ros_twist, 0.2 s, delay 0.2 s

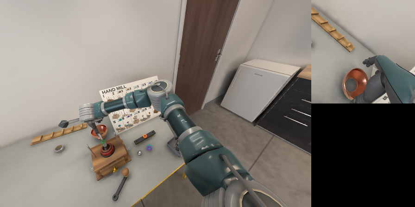R 663 18 87, 1 0 -100, 100 -1 1, 96, tips 15 -12 123, 24 106 124, 6 106 126, -10 41 66, -22 39 59. Base. Camera 126 -50 586, 66 -44 -61, -56 -83 0

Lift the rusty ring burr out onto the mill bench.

twist: {linear: {x: 0.000, y: 0.000, z: 0.000}, angular: {x: 0.00, y: 0.00, z: 0.00}}
gripper: {position: 0.096}
thumb: {thumb_x: 0.000, thumb_y: 0.000, thumb_z: 0.000}
index: {index_x: -0.009, index_y: -0.001, index_z: 0.000}
middle: {middle_x: -0.005, middle_y: -0.063, middle_z: 0.000}
ring: {ring_x: 0.000, ring_y: 0.000, ring_z: 0.000}
little: {little_x: 0.000, little_y: 0.000, little_z: 0.000}
cmd_vel: {linear: {x: 0.000, y: 0.000}, angular: {z: 0.00}}
